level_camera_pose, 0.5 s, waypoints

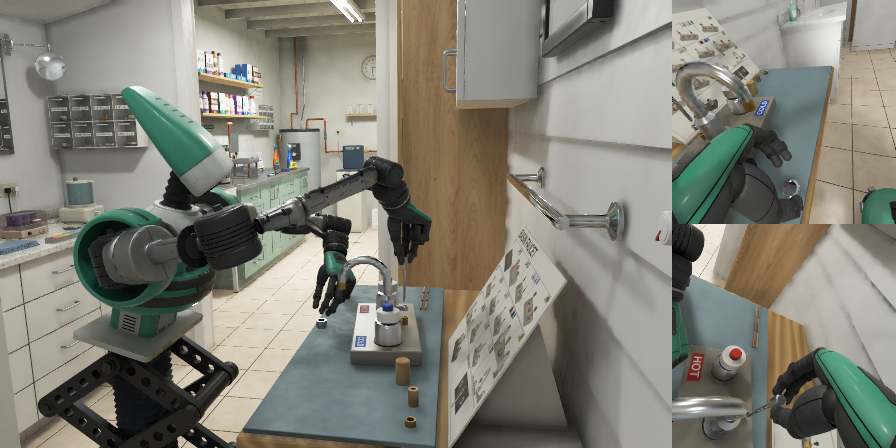R 141 275 1158, 1 100 2, 59 -2 81, 8, tips 15 35 125, 23 59 125, 6 56 125, -10 43 56, -22 42 51. L -45 410 1240, -36 91 -21, -42 4 91, 43, tips 15 -18 124, 24 -76 125, 6 -76 125, -10 -40 66, -21 -39 59. Base. Camera 470, 0 17 99, 100 2 0
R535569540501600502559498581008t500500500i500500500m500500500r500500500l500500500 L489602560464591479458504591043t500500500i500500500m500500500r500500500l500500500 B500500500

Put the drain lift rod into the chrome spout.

R535570539501600503558497581000t501512496i499494498m500494497l501500500 L489603560464591479458504591043t501500500i500501500m500499500
